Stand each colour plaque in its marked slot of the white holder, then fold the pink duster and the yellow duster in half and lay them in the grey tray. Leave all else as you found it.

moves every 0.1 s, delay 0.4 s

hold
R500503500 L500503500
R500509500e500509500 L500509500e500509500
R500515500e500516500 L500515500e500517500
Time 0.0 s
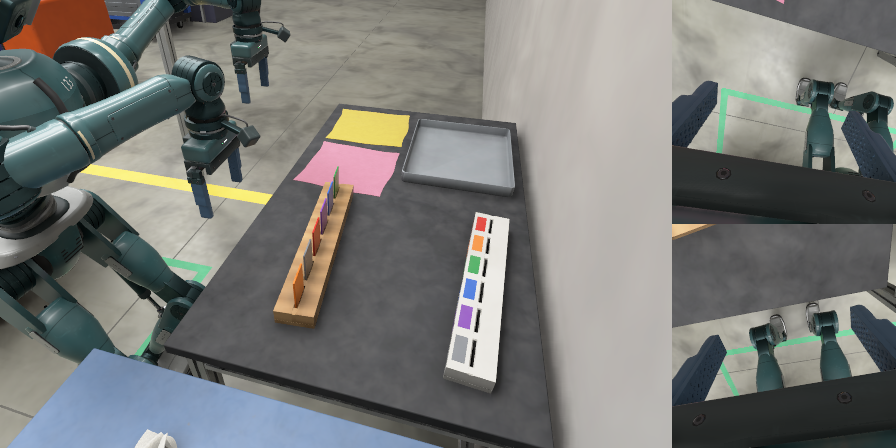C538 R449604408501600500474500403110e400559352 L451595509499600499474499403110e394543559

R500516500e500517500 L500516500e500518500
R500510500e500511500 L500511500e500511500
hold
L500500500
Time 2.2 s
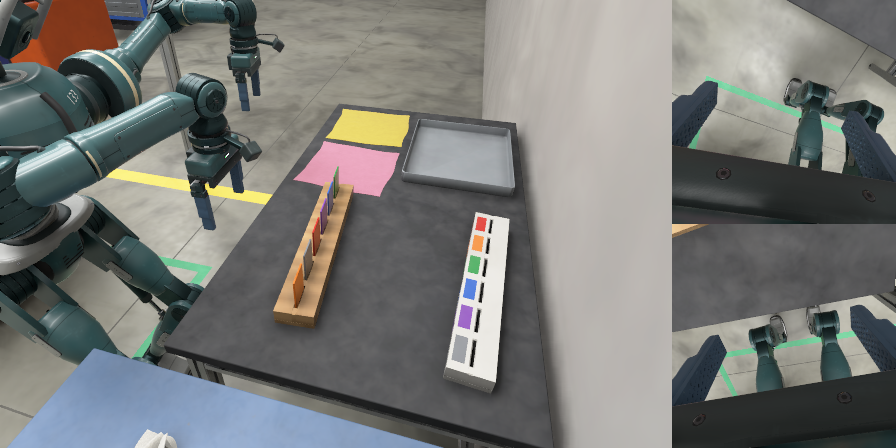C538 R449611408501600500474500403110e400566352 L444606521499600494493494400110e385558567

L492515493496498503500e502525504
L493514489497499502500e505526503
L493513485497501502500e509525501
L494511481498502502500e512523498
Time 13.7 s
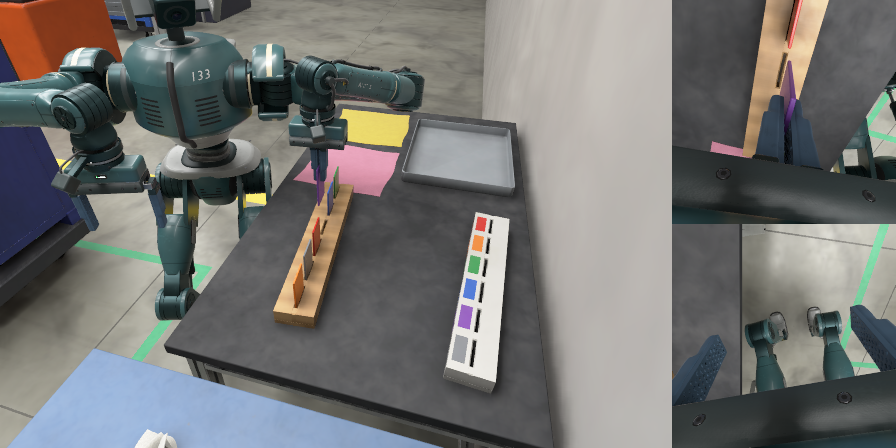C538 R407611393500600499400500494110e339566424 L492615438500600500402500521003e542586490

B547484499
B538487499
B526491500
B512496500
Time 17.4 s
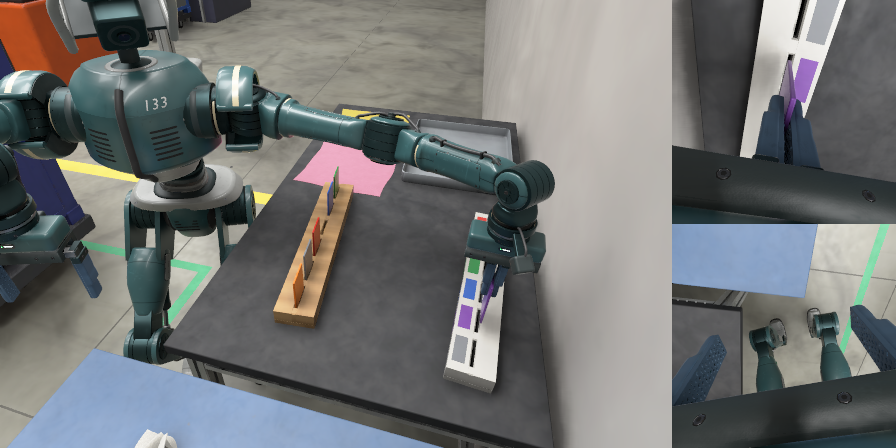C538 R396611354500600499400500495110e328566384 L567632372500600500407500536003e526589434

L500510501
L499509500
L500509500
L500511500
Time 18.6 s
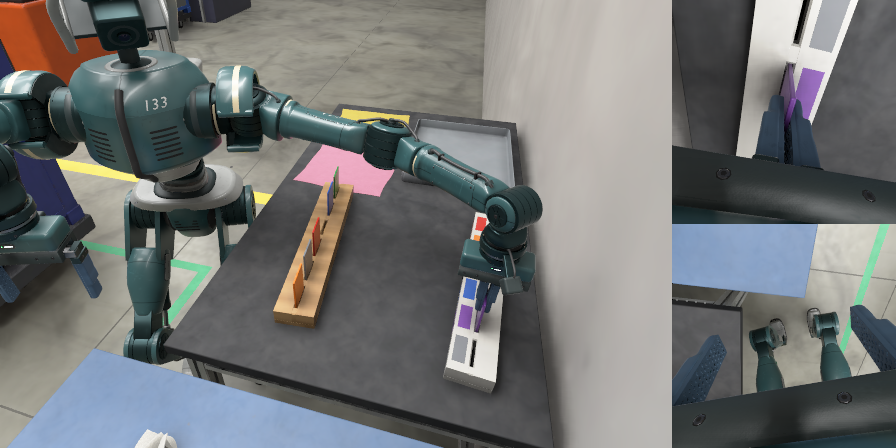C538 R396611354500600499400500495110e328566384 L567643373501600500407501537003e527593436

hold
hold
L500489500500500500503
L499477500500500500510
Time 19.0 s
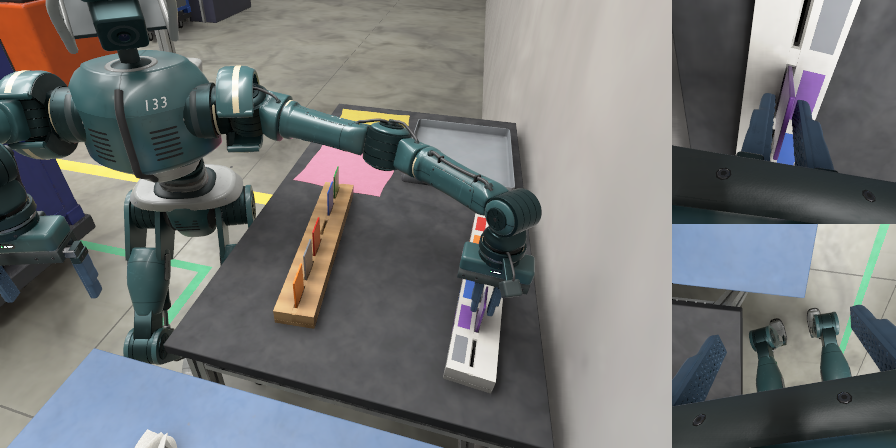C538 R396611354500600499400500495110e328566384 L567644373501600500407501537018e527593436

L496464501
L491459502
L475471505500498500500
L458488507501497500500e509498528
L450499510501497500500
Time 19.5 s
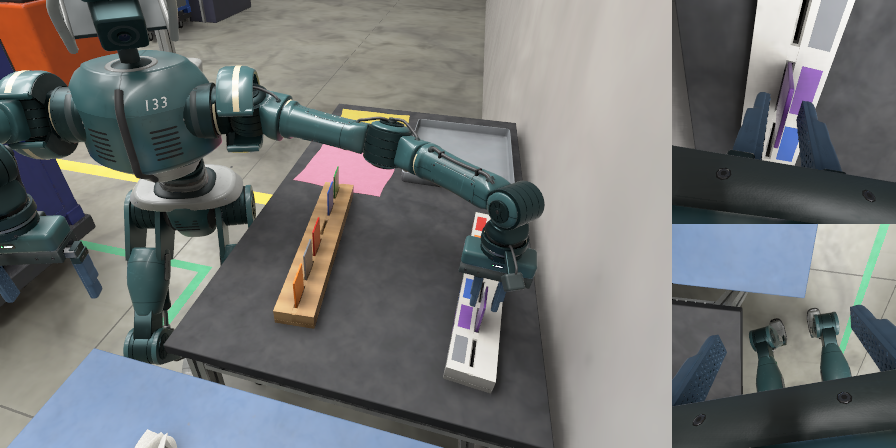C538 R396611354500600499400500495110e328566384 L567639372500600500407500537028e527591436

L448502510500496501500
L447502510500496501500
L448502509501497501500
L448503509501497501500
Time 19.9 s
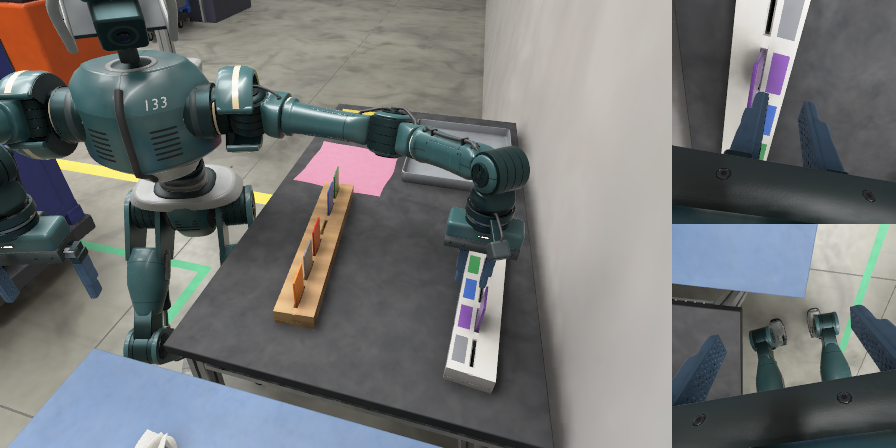C538 R396611354500600499400500495110e328566384 L556626374501600500406501535028e529589443

L448503509500497501500
L447502510500497501500
L447502509500496501500
L448503509500496501500
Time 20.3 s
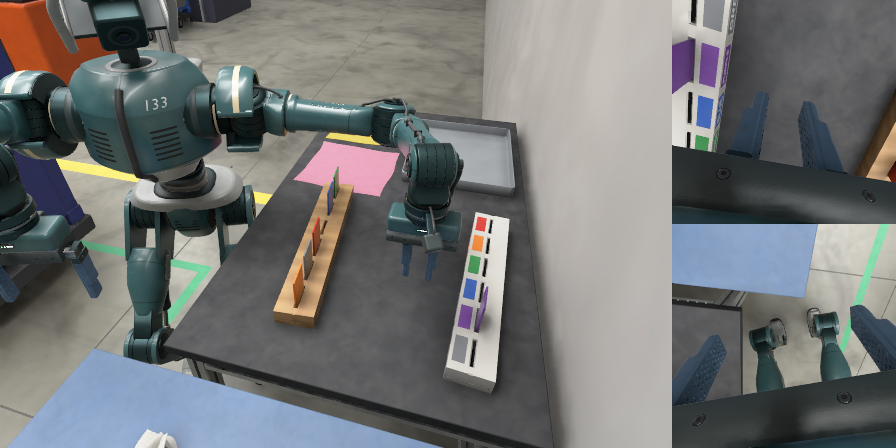C538 R396611354500600500400500495110e328566384 L533627378502600500405501530028e531588452

L448503509500497501500
L448505509501498501500
L452507508501498501500e496502481
L462508506e496502484
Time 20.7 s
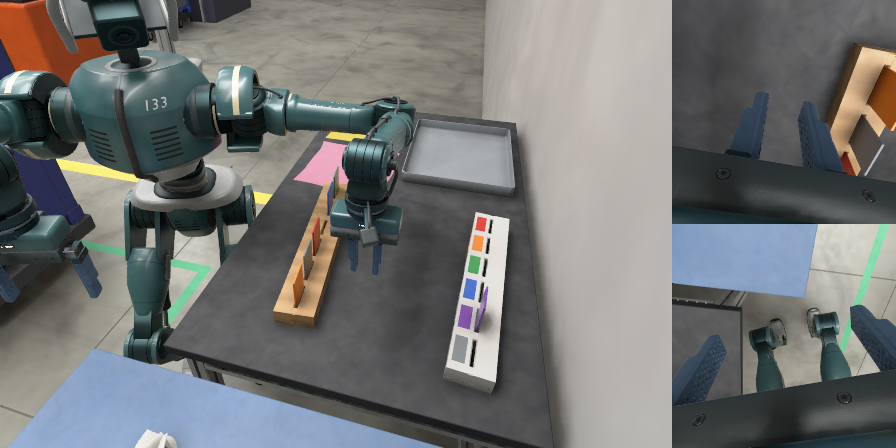C538 R396611354500600499400500495110e328566384 L511627383502600500403502525028e532588453

L474506504
L487504502500500501500
L496502501
hold
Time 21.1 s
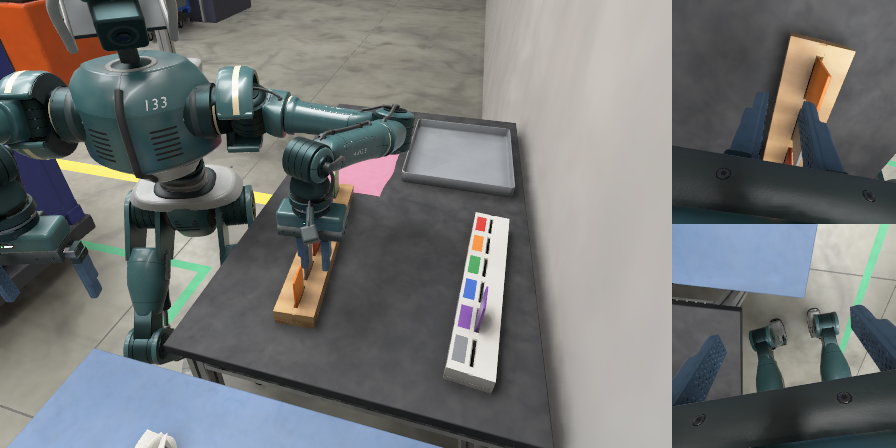C538 R396611354500600499400500495110e328566384 L489629387501600500402501521028e530590447

hold
L501507499500500501495
L502515499500500501490
L502520500
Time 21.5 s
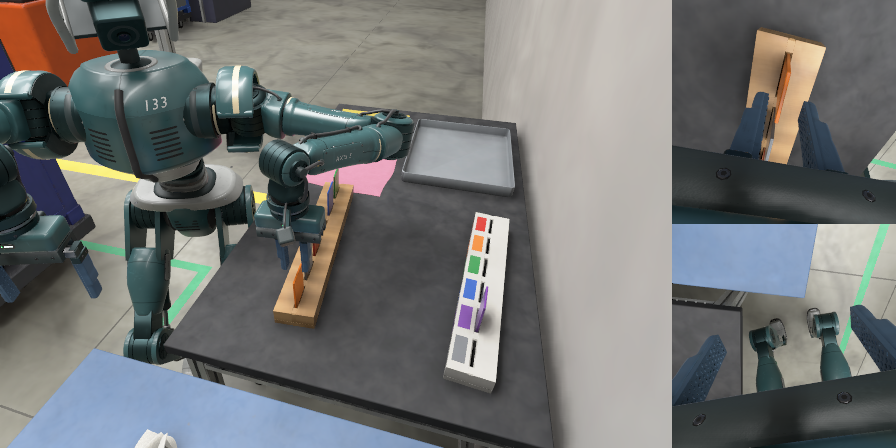C538 R396611354500600499400500495110e328566384 L482631388501600500402501521028e529591444

L501522500500500500496
L500520500
L500516500
L500509500
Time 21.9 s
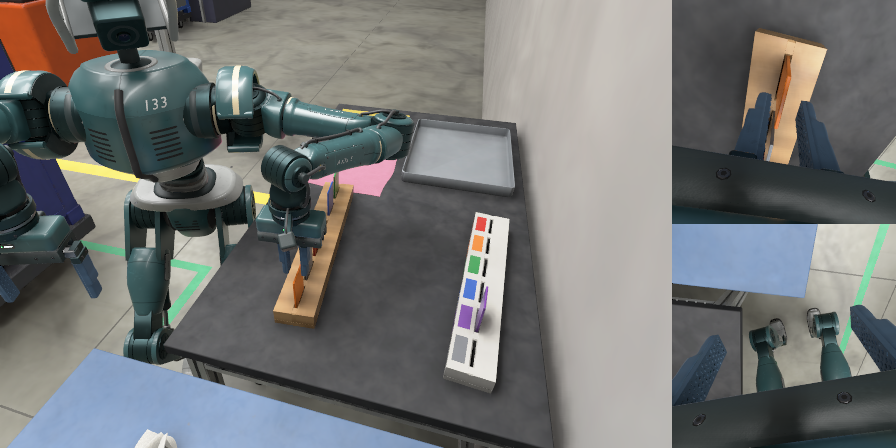C538 R396611354500600499400500495110e328566384 L482634388500600500402500521019e530592445

hold
hold
L500500500500500500485
hold
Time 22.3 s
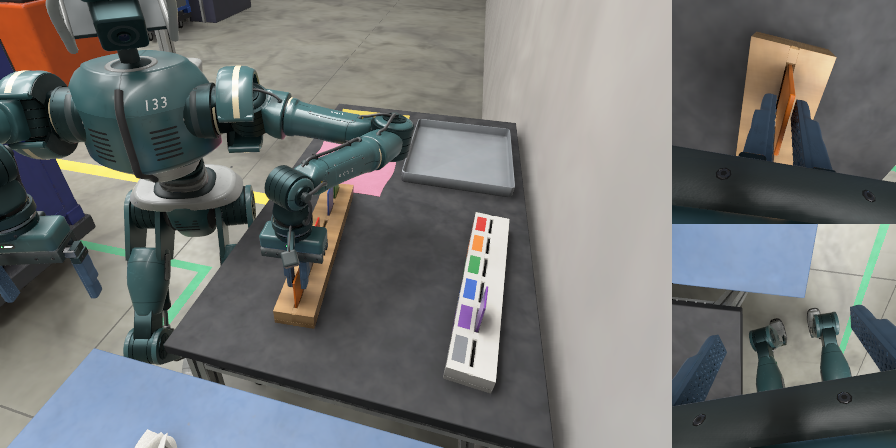C538 R396611354500600499400500495110e328566384 L482643388500600500402500521015e530593446

hold
hold
L500498500
L500490500
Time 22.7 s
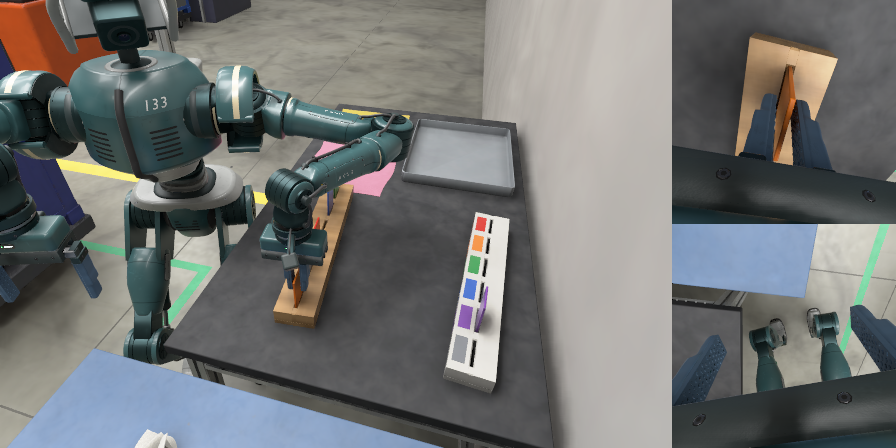C538 R396611354500600499400500495110e328566384 L482644388500600500402500521013e530593446

L500480500
L500470500
L501462501
L506456503
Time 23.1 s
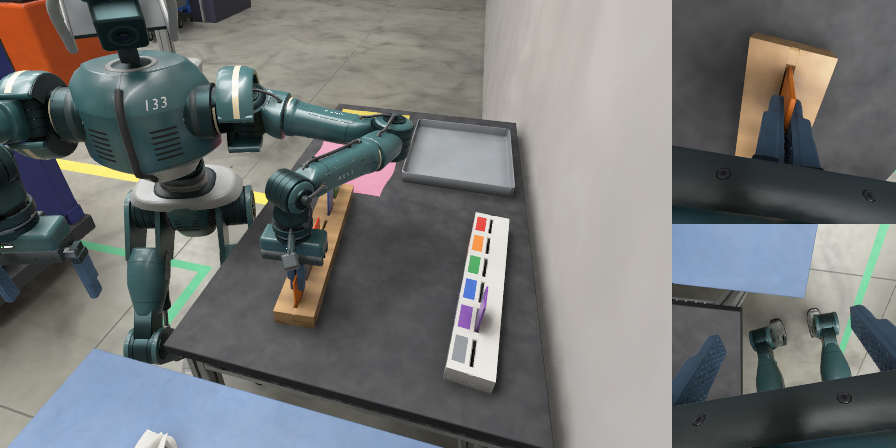C538 R396611354500600499400500495110e328566384 L482643388500600500402500521003e530593446

L515456506
L530470511500501500500
L542486515500502500500
L549496518501503500500
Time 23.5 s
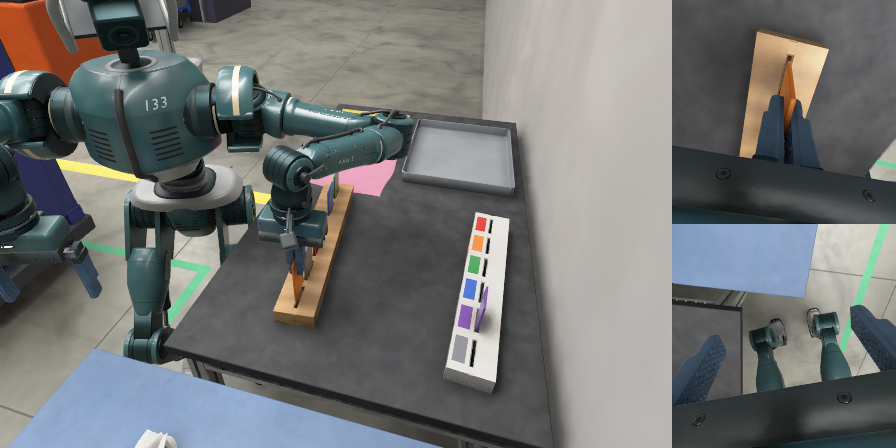C538 R396611354500600499400500495110e328566384 L482631388500600500402499521003e530591445

L550499518
L550500518500502500500
L550501518500502500500
L550501518500502500500
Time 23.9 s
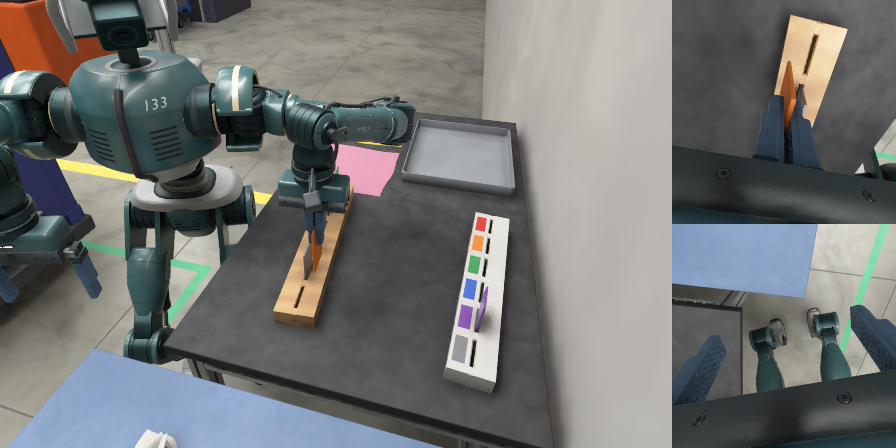C538 R396611354500600499400500495110e328566384 L495617392499600500403499522003e532587453

L550500518500503499500e497496525
L550500518500503499500
L550500518500502499500
L550500518500502500500
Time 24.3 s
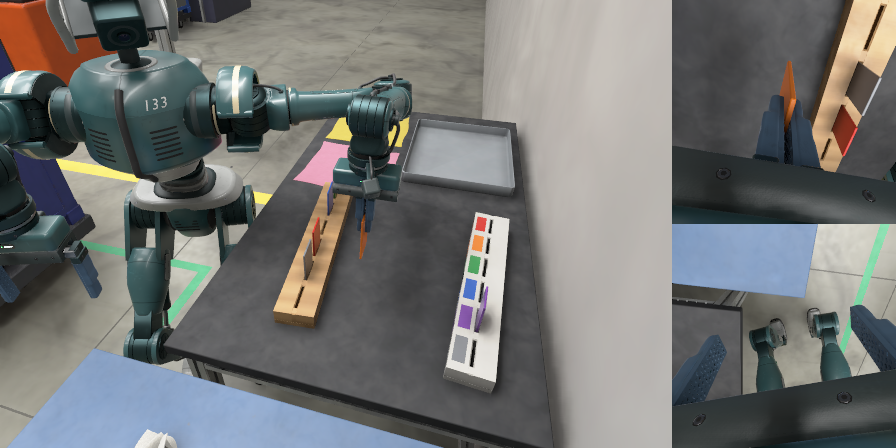C538 R396611354500600499400500495110e328566384 L517617400499600500403499526003e532582471

L549500517500502500500
L550501518500502499500
L550501518500503499500
L550500517
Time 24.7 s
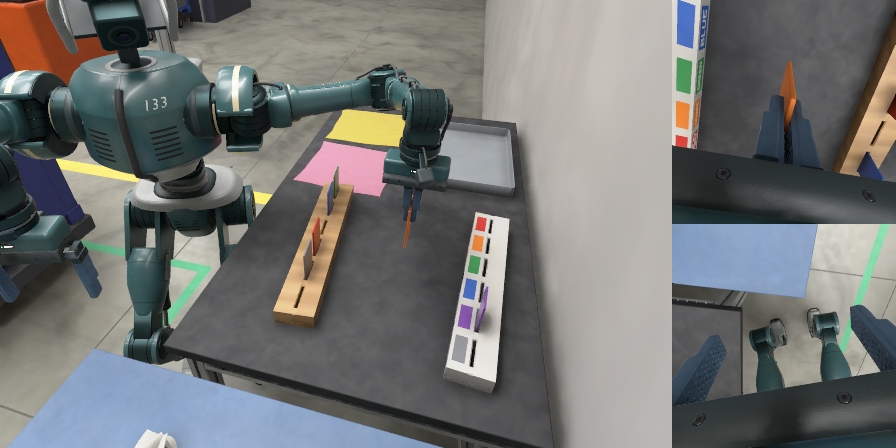C538 R396611354500600499400500495110e328566384 L539617408499600500404499529003e530580481

L549500516500502499500
L549503517500503499500
L546509515
L533526510500501499500
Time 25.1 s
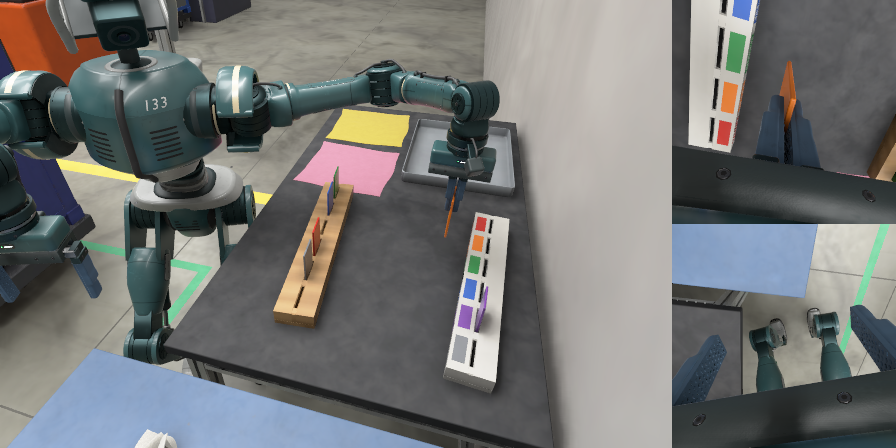C538 R396611354500600499400500495110e328566384 L561617416499600500406499533003e530579482

L518540505
L508537502
L502526500500500500500
L499514499
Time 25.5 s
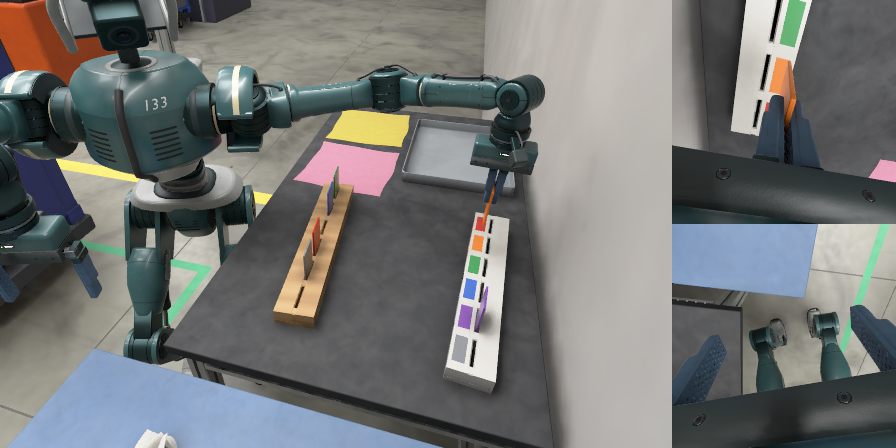C538 R396611354500600499400500495110e328566384 L583619423499600500407499536003e531580476

hold
hold
hold
L500501500
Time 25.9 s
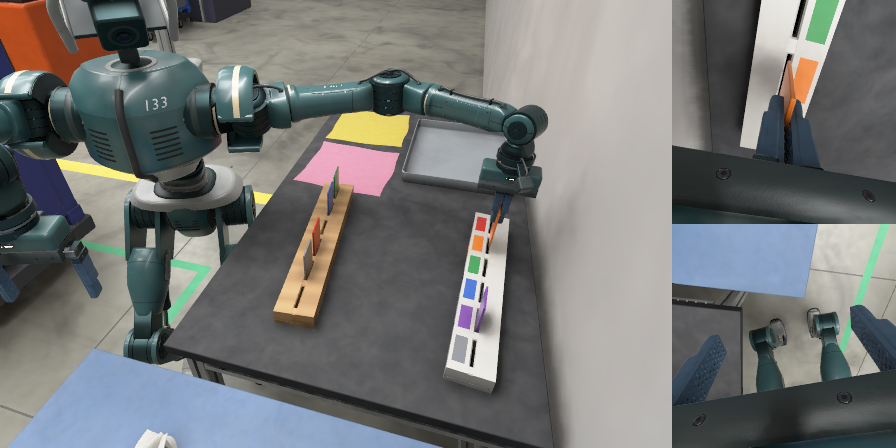C538 R396611354500600499400500495110e328566384 L588634425500600500407499536003e531581475

L500502500500501499500
L500505500
L500508500
L500511499
L500513499
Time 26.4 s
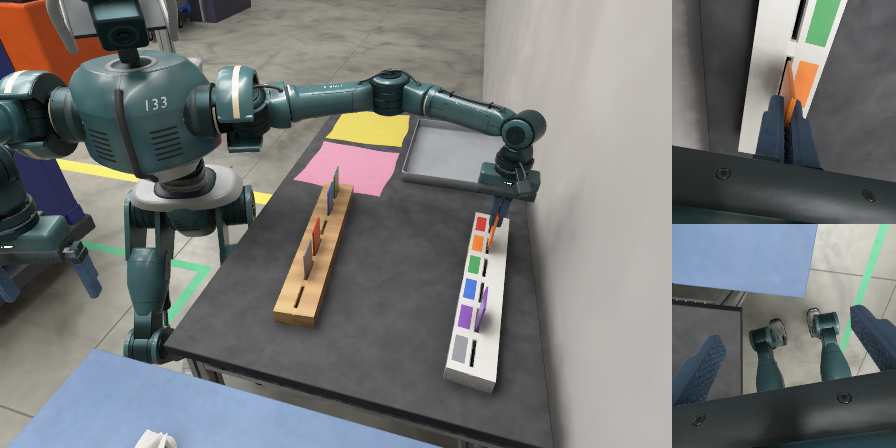C538 R396611354500600499400500495110e328566384 L587635425499600500407499536003e531581475

L500512500
L500509500
L500506500
L500503500500500500515
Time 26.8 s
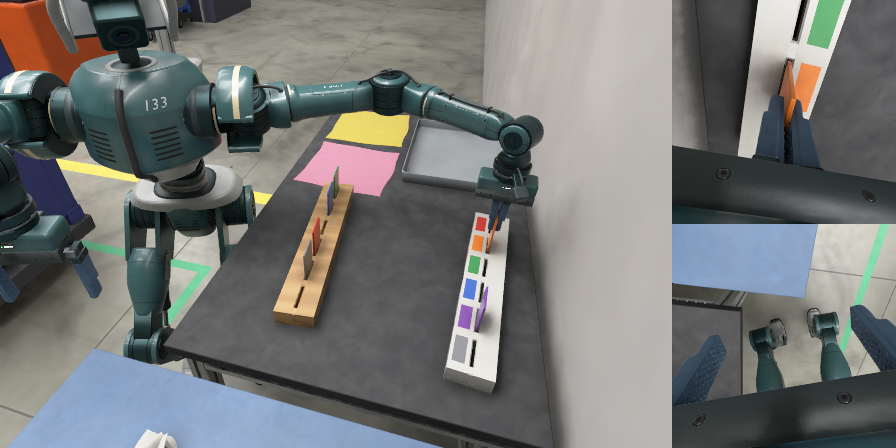C538 R396611354500600499400500495110e328566384 L587638425500600500407500537003e531581476

L500501500
hold
hold
hold
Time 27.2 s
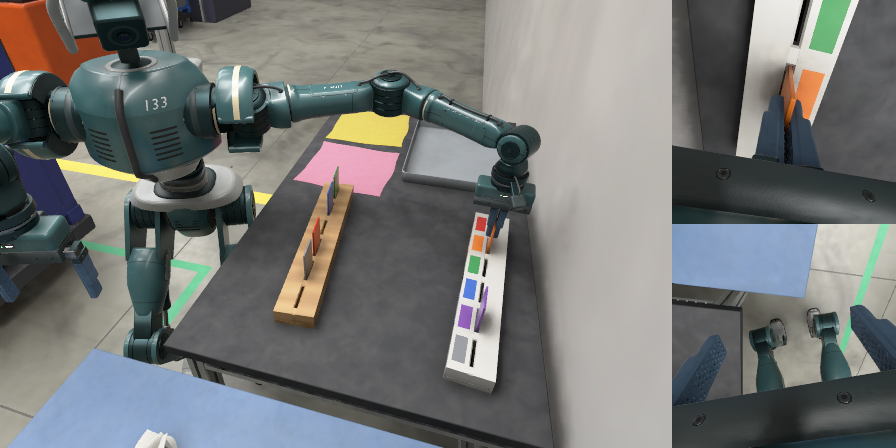C538 R396611354500600499400500495110e328566384 L587643425500600500407500537003e532581475

hold
hold
L500498500500500500503
L500488500
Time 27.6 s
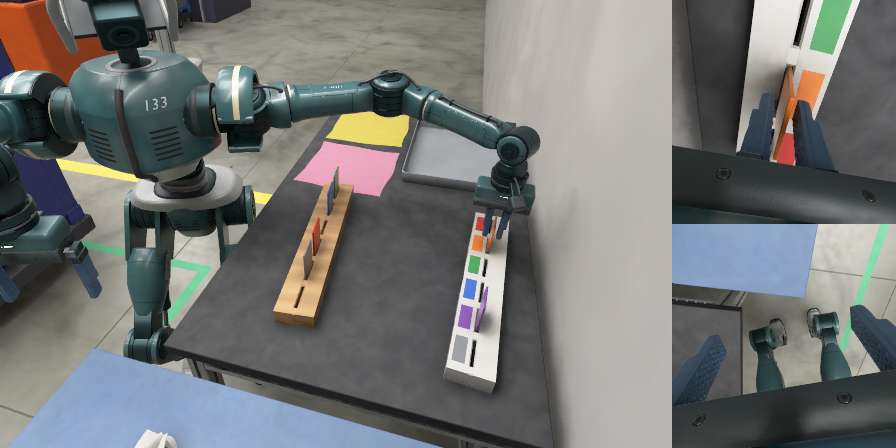C538 R396611354500600499400500495110e328566384 L587643425500600500407500537018e531581475

L499476500500500500506
L494464499
L487460497500499500500
L472473492500498500500e498498513
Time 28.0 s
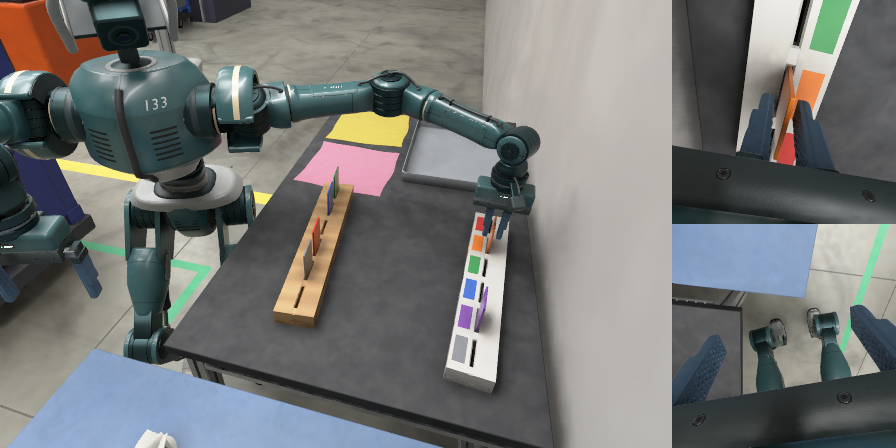C538 R396611354500600499400500495110e328566384 L587643425500600500407500537021e532581475

L456490488500498500500
L448499486500498501500
L446501486500498501500
L447502485500497501500
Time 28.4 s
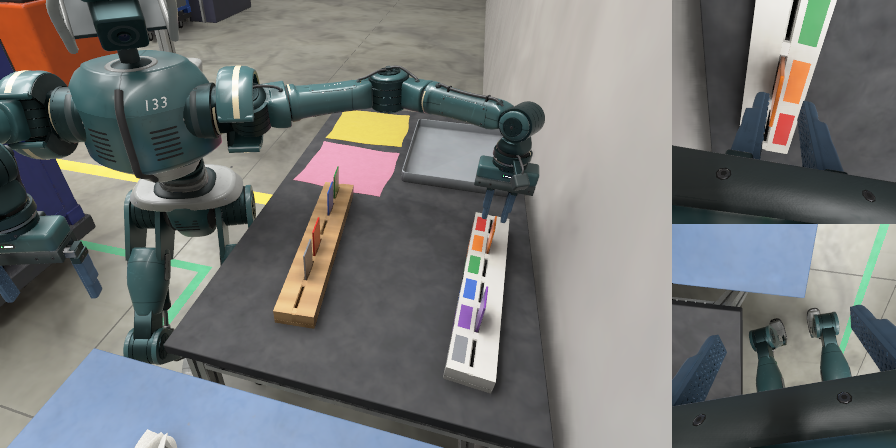C538 R396611354500600499400500495110e328566384 L585629424500600500407500537027e531580477

L447502485500497501500
L446502485500498501500
L447502485500498501500
L447502485500497501500e503506492
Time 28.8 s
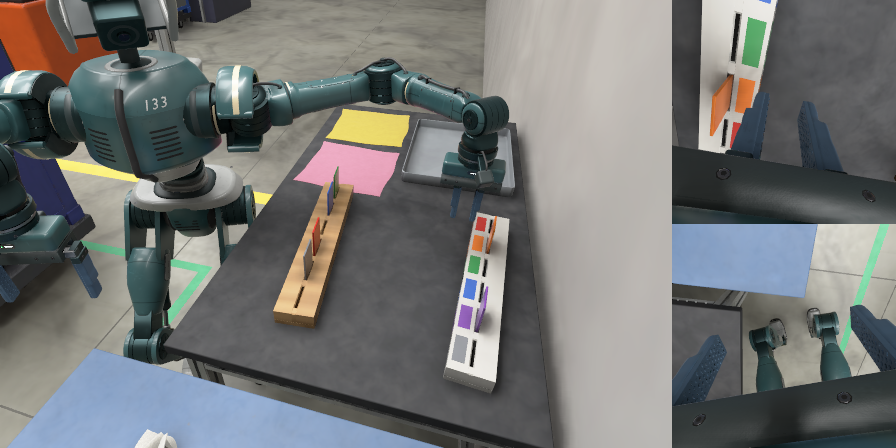C538 R396611354500600499400500495110e328566384 L564626418501600500406501534027e529578485

L447502485
L448501484500498501500
L447501484500497501500
L447501485
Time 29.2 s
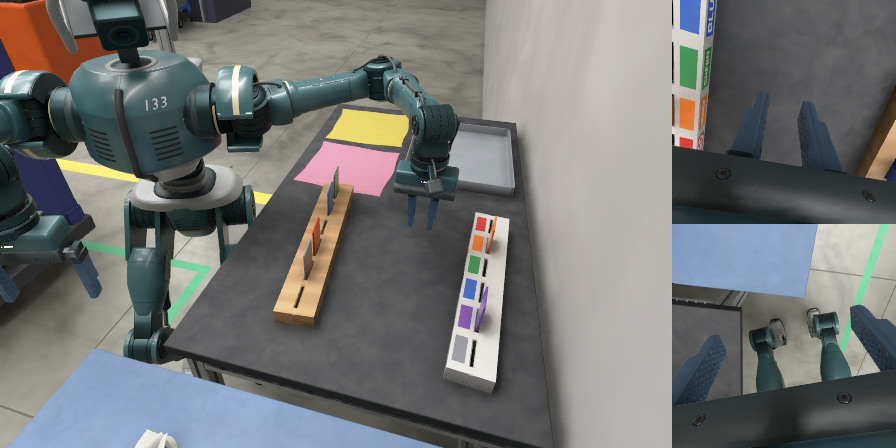C538 R396611354500600499400500495110e328566384 L541626412501600500405501530027e529577486

L448501486500498500500
L448501485500498500500
L449501484500498501500
L449501485500498501500
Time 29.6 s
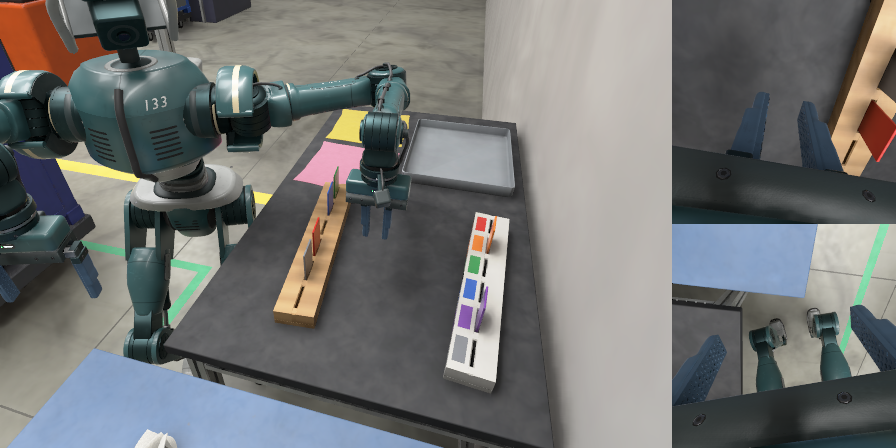C538 R396611354500600499400500495110e328566384 L517627405500600500403501526027e531580479

L450501486500498500500
L460500488
L473500492
L487500497
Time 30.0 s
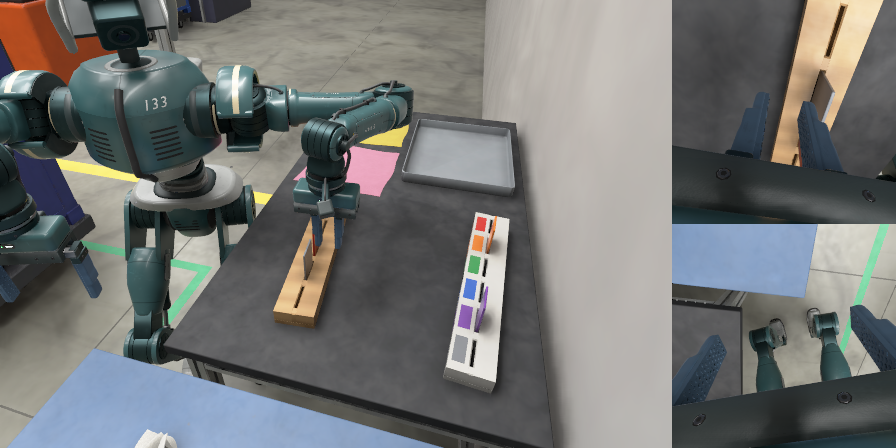C538 R396611354500600499400500495110e328566384 L494627399500600500403500523027e532585463

L496500499
hold
hold
B497501500
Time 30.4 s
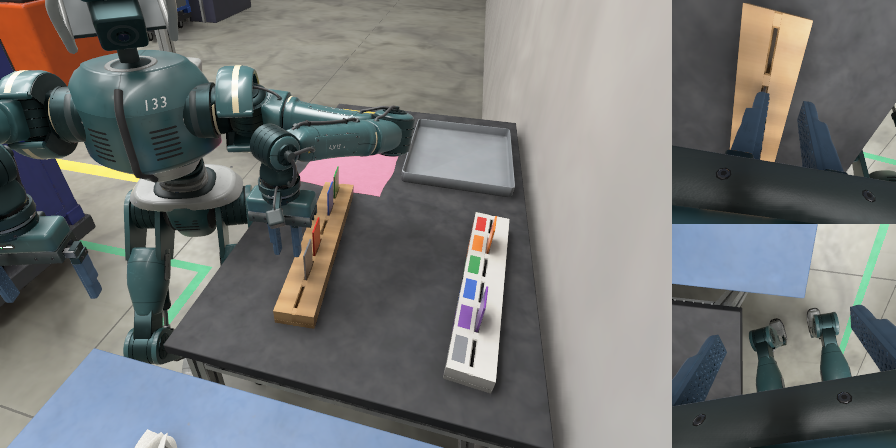C538 R396611354500600499400500495110e328566384 L477627394501600500402501521027e530590444

B490504500
B481507500
B471511501
L500500501 B461514501
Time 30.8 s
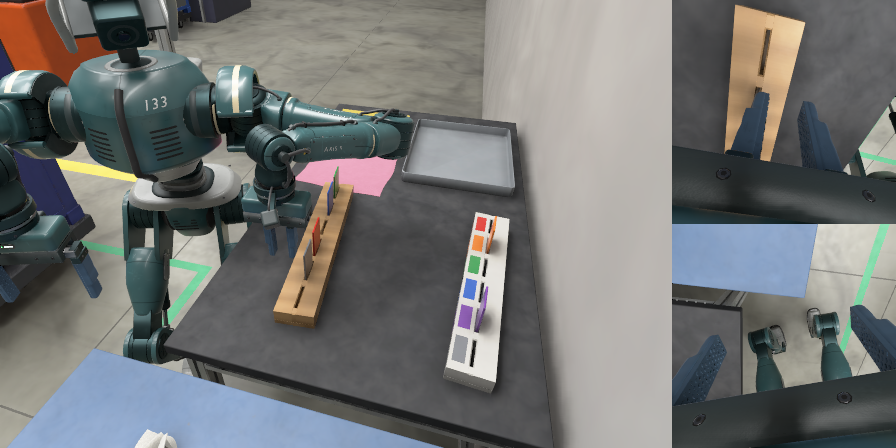C538 R396611354500600499400500495110e328566384 L476627394500600500402500521027e529591443

B454517501
B447519501
B442521502
B440522502
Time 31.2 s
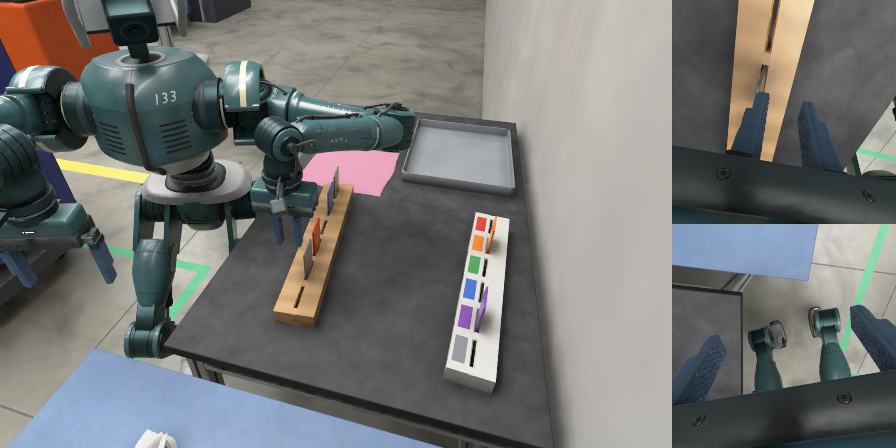C538 R399611364501600500400501495110e330566392 L479627404500600500402500521027e532591451

B439523502
B438523501
B440522501
B443520502
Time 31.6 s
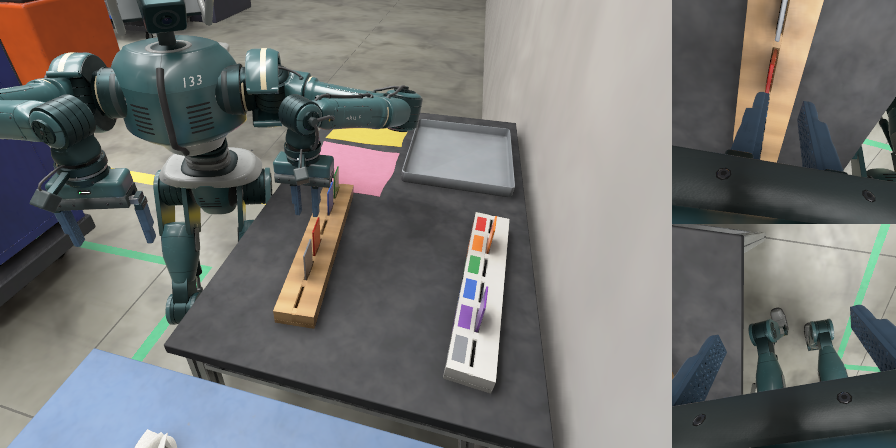C538 R407611389500600499400500494110e337566415 L487627429500600500402500521027e539591475

B448518502
B455517501
B463514501
B472511501
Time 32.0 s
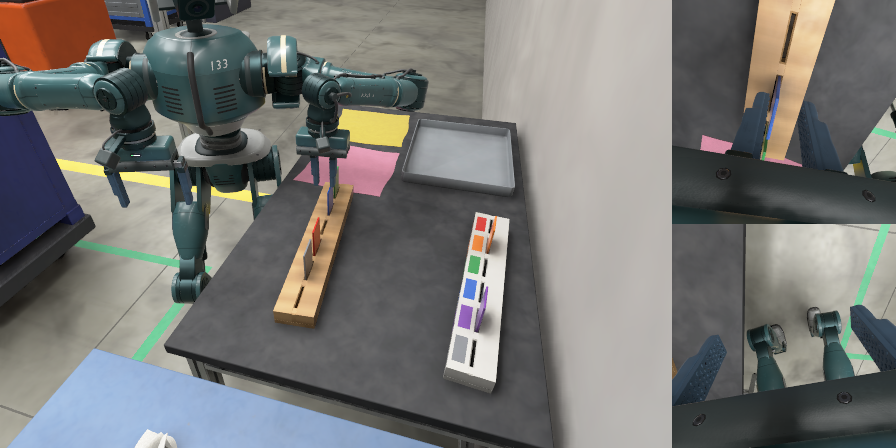C538 R416611416500600499400500494110e346566442 L495627457500600500402500520027e547591503

B482507500
B491503500
hold
hold
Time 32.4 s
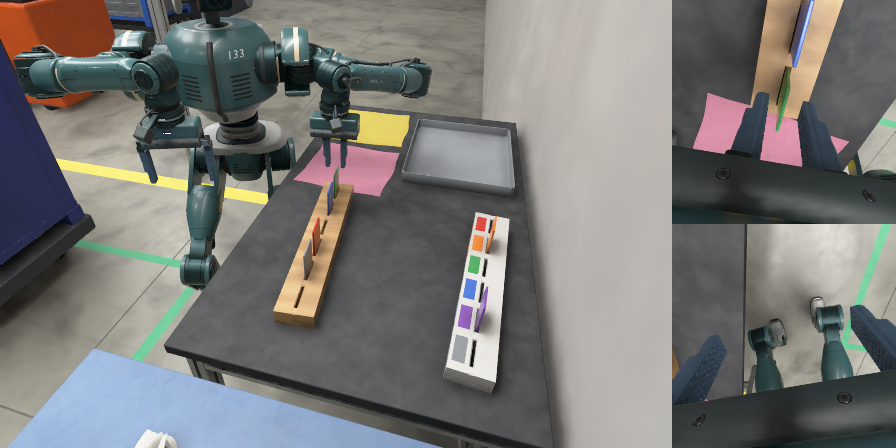C538 R422611436500600499400500493110e353566463 L501627476500600500402500520027e553591525

hold
hold
L499506500
L497513500500500500496
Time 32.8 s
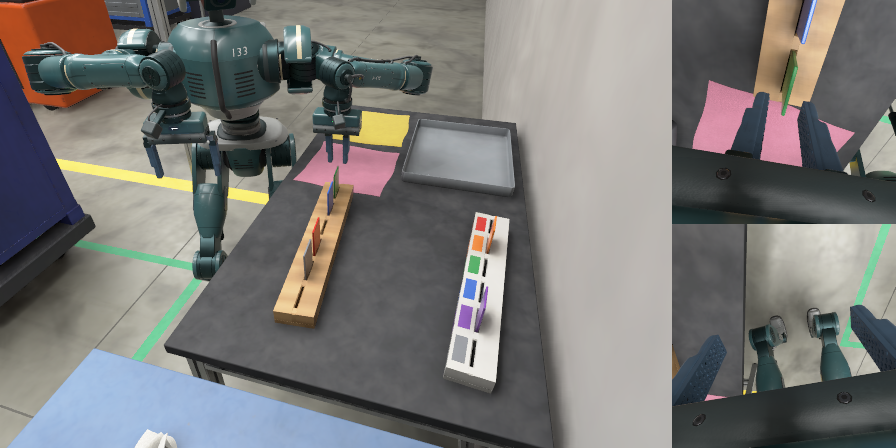C538 R423611439500600499400500493110e354566468 L502627480500600500402500520027e555591530

L497518501500501500500
L498519501500501500495
L499521501
L499521500500500500497
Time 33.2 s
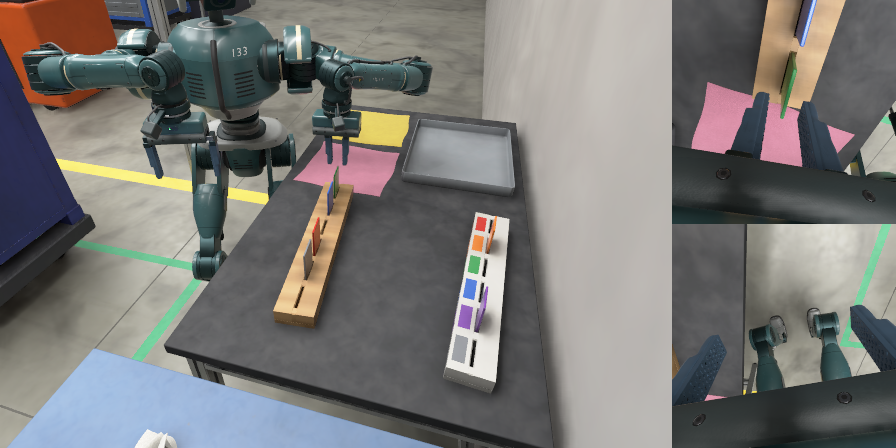C538 R423611439500600499400500493110e354566468 L502629480500600500402500520026e555591530

L500519500
L500515500
L500508500
hold
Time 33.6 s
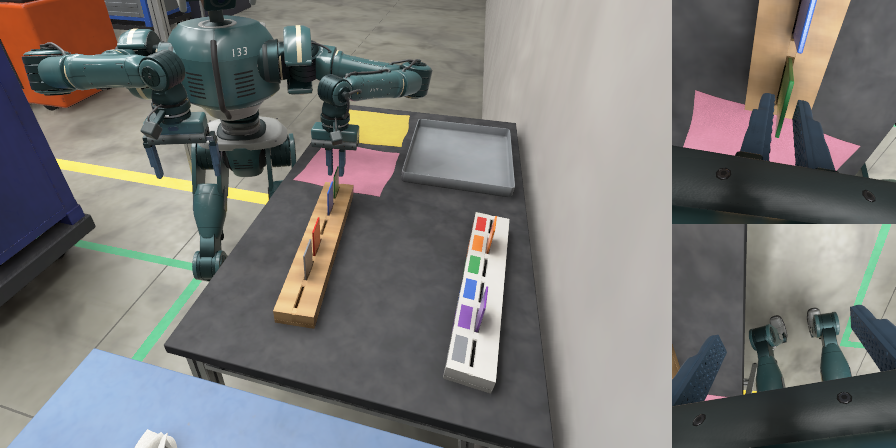C538 R423611439500600499400500493110e354566468 L501638480500600500402500521015e555593531

hold
L500499500500500500485
hold
L500500500
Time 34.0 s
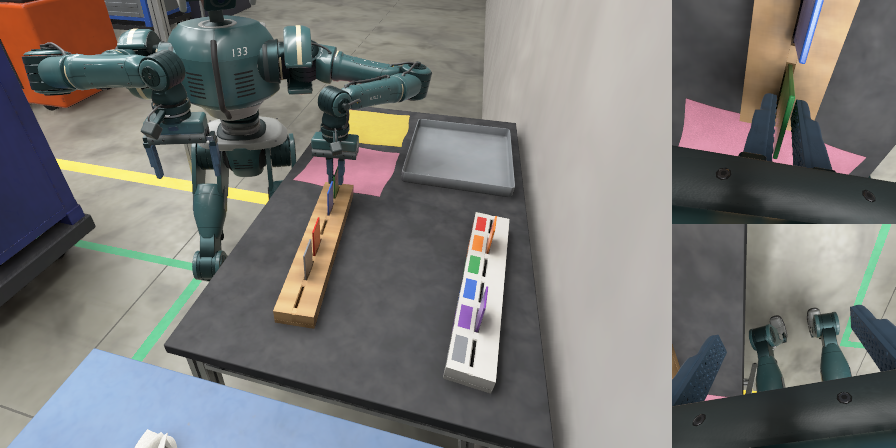C538 R423611439500600499400500493110e354566468 L501643480500600500402500521015e555594532

hold
L500499500
L500492500
L500482500
L500472500
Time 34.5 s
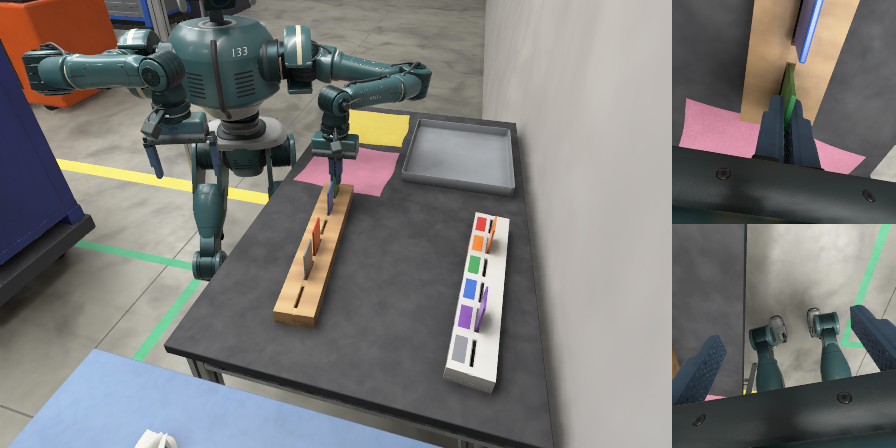C538 R423611439500600499400500493110e354566468 L501643480500600500402500521003e555594532

L500465500
L500459500
L500456501
L500464501
